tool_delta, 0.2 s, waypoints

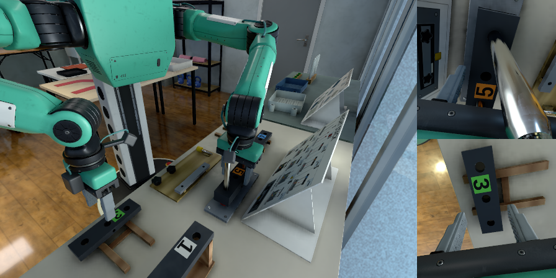R -240 373 309, -4 100 -6, 83 0 -55, 59. L 82 395 443, 0 100 9, -83 -5 55, 59. Base. Camera 462, 0 53 85, 100 -1 0

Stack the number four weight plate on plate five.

R500500500 L497501465
